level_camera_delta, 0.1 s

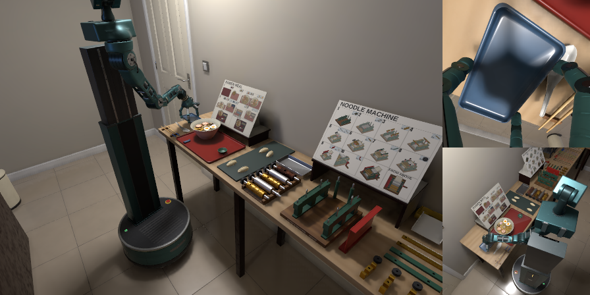R -280 761 1790, 0 100 0, -82 0 -58, 123, tips 0 -76 152, 58 34 154, -57 33 154. Base. Camera 836, -2 50 87, 100 5 0

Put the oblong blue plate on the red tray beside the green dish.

R498458466500504500485t500518502i491491501m511488500 B500500500
